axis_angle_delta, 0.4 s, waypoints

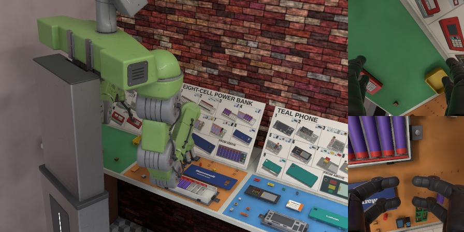R 388 47 47, -5 13 -99, -28 95 13, 17, tips 18 -17 131, 18 17 131, -18 17 131, -18 -17 130. L 338 456 111, 0 0 -100, 92 -39 0, 126, tips 18 74 147, 18 -74 147, -18 -74 147, -18 74 147. Base. Camera -628 -1095 1029, 58 68 -45, 77 -64 4

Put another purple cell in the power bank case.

right position: 4.5 9.3 -1.0; rotation: -0.67 -0.39 -0.63 4.3; gripper: 1.8; thumb: 0.0 0.0 0.0; index: 0.0 0.0 0.0; middle: 0.0 0.0 0.0
left position: 0.0 0.0 0.0; rotation: -0.87 -0.48 0.14 0.1
